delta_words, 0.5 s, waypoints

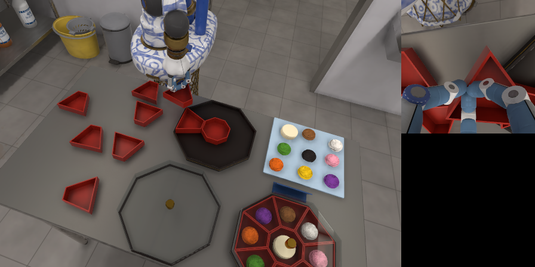R -43 668 655, -1 100 0, 56 0 -83, 0, tips 0 -10 144, 6 3 142, -4 3 143. Base. Camera 757, 6 83 56, 100 -7 0

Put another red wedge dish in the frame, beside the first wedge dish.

R right 90 down 12 near 22 cw 8 tipright 1 open 8t500516491i483490487m518489486 B500500500
